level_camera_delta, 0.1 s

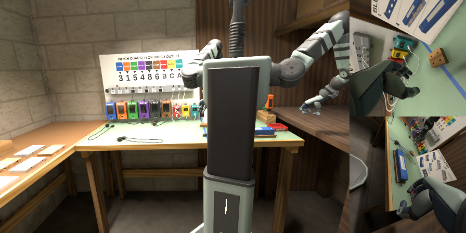R 734 274 944, 0 100 0, -68 0 74, 14, tips 14 21 90, 14 58 91, 5 37 62, -9 33 55. L 185 310 1282, -38 92 -6, 24 4 -97, 33, tips 13 -17 105, 20 -62 106, 5 -62 105, -8 -34 55. Base. Camera 447, -1 25 97, 100 5 0

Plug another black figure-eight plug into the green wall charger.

R500500500500500500501t500499500i500499500m500500500r500500500 L509511465500480498501t500500500i500500500m500500500r500500500 B500500500
